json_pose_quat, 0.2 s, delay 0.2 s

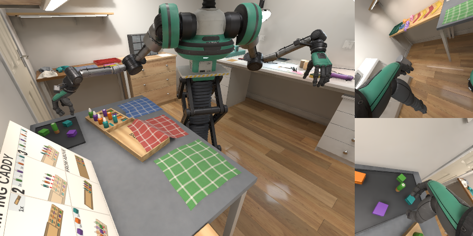R 111 -761 102, -3 1 -100, -27 -96 0, 40, tips 15 19 124, 23 74 125, 6 74 126, -10 40 66, -21 39 59. L 240 503 221, 0 0 -100, -94 34 0, 96, tips 15 12 123, 21 -106 124, 4 -106 125, -13 -107 122, -28 -104 102. Base. Camera 940 -320 512, -84 14 -52, 18 98 -2
{"right": {"position": [0.111, -0.761, 0.102], "rotation": [0.001, -0.991, 0.135, 0.014], "gripper": 0.040, "thumb": [0.015, 0.019, 0.124], "index": [0.023, 0.074, 0.125], "middle": [0.006, 0.074, 0.126], "ring": [-0.010, 0.040, 0.066], "little": [-0.021, 0.039, 0.059]}, "left": {"position": [0.240, 0.503, 0.221], "rotation": [0.002, 0.576, -0.817, 0.000], "gripper": 0.096, "thumb": [0.015, 0.012, 0.123], "index": [0.021, -0.106, 0.124], "middle": [0.004, -0.106, 0.125], "ring": [-0.013, -0.107, 0.122], "little": [-0.028, -0.104, 0.102]}, "base": [0.000, 0.000, 0.000]}

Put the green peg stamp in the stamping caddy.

{"right": {"position": [0.136, -0.821, 0.099], "rotation": [0.000, -0.991, 0.135, 0.009], "middle": [0.006, 0.075, 0.126], "ring": [-0.010, 0.040, 0.065], "little": [-0.022, 0.039, 0.059]}}
